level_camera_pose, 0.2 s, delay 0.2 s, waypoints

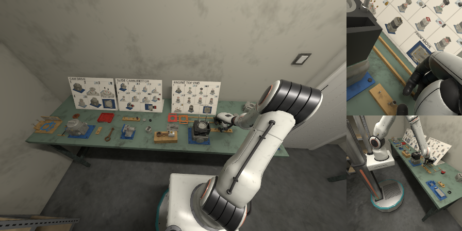R 371 797 555, -3 100 5, -31 -6 95, 7, tips 25 46 155, 25 88 157, 9 61 105, -14 57 94, -30 55 85. Base. Head 3 49. Camera 1634, 0 76 65, 100 0 0
R593699389497600505469494595007t500500500i500500500m500500500r500500500l500500500 B500500500 E500500

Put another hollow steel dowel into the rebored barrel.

R591702389498600505469494595007t500501500i500498498r500501499
